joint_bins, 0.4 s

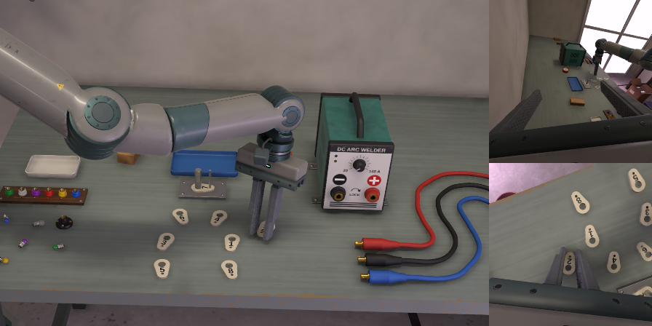R joints 31 51 -13 52 -136 96 -34, 494 -727 21, -19 -4 -98, -22 98 0, 21. L joints 18 0 -14 132 -127 90 -2, 508 -62 313, 32 -87 -37, -82 -45 34, 128. Torso joints 801. Camera -372 -1409 964, 62 53 -58, 66 -75 3

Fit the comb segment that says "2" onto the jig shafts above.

102 148 140 189 148 134 124 32 128 128 128 128 128 128 128 255 128
